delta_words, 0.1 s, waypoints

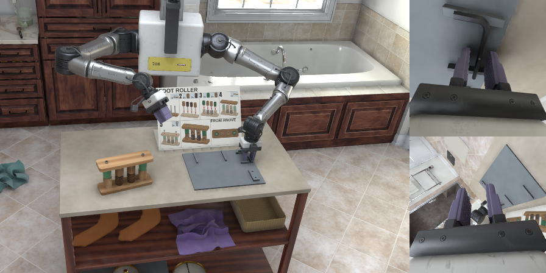R -78 964 1610, 58 71 -40, -58 70 41, 26. L 317 1255 1792, 1 100 0, 97 -1 25, 26. Base. Camera 1281, 5 54 84, 100 -9 0

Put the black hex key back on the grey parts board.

R left 1 tipaway 0 L up 30 cw 1 tipleft 1 B500499500
